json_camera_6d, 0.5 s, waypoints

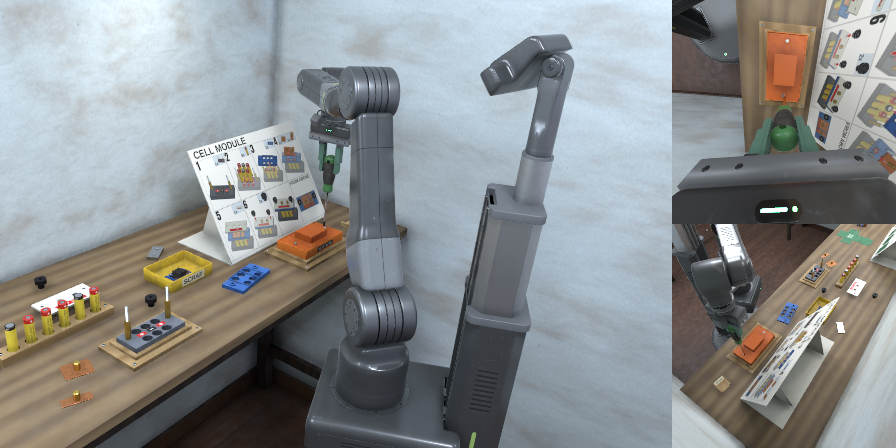R -17 -149 1658, -9 91 41, -90 -25 35, 31. Base. Camera 1587, 8 -91 -41
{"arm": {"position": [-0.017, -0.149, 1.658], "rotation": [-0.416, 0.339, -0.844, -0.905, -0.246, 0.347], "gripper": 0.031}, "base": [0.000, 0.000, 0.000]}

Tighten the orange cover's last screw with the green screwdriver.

{"arm": {"position": [-0.015, -0.143, 1.662], "rotation": [-0.996, -0.076, -0.035, 0.000, -0.418, 0.908], "gripper": 0.022}, "base": [0.000, 0.000, 0.000]}
